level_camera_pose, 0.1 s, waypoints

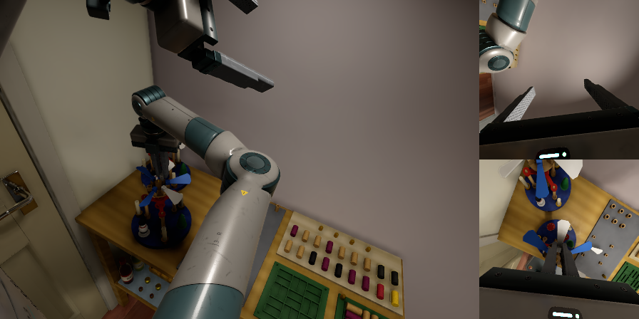R -177 577 603, 3 100 8, 99 -2 -12, 12. L 37 106 416, 69 44 58, -24 -61 75, 128. Base. Camera 1610, 8 63 77, 99 -12 0
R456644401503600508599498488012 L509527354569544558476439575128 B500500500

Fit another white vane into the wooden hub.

R456646401502600507599499488000 B500499500
